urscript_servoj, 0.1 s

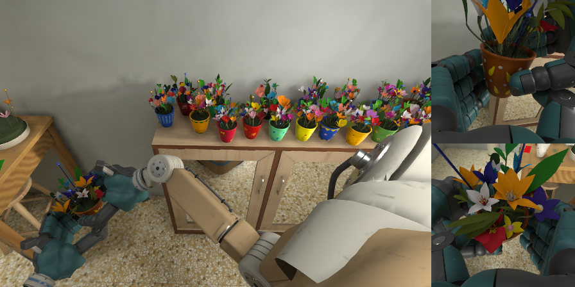R joints 10 2 92 50 -62 34, 588 -53 951, 53 69 -50, 79 -62 0, 70, tips 0 -50 180, 43 46 183, 14 46 183, -14 46 183, -43 46 183. L joints 15 -3 58 99 -53 -13, 588 -35 918, 54 -84 -3, -83 -54 16, 56, tips 0 42 180, 43 -39 183, 14 -39 183, -14 -39 183, -43 -39 183. Torso joints 652. Camera 78 -57 1554, 51 -50 -70, -69 -72 0
servoj([0.1793, 0.0334, 1.5991, 0.8708, -1.0872, 0.5853]) # right
rq_move(141) # right
set_thumb([0.000, -0.050, 0.180]) # right
set_index([0.043, 0.046, 0.183]) # right
set_middle([0.014, 0.046, 0.183]) # right
set_ring([-0.014, 0.046, 0.183]) # right
set_little([-0.043, 0.046, 0.183]) # right
servoj([0.2623, -0.0475, 1.0068, 1.7361, -0.9287, -0.2198]) # left
rq_move(164) # left
set_thumb([0.000, 0.042, 0.180]) # left
set_index([0.043, -0.039, 0.183]) # left
set_middle([0.014, -0.039, 0.183]) # left
set_ring([-0.014, -0.039, 0.183]) # left
set_little([-0.043, -0.039, 0.183]) # left
set_torso([0.652])

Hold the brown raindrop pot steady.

rq_move(129) # right
set_thumb([0.000, -0.056, 0.180]) # right
set_index([0.043, 0.052, 0.183]) # right
set_middle([0.014, 0.053, 0.183]) # right
set_ring([-0.014, 0.052, 0.183]) # right
set_little([-0.043, 0.052, 0.183]) # right
servoj([0.2619, -0.0473, 1.0073, 1.7366, -0.9293, -0.2206]) # left
rq_move(188) # left
set_thumb([0.000, 0.026, 0.176]) # left
set_index([0.043, -0.031, 0.182]) # left
set_middle([0.014, -0.031, 0.182]) # left
set_ring([-0.014, -0.031, 0.182]) # left
set_little([-0.043, -0.032, 0.182]) # left
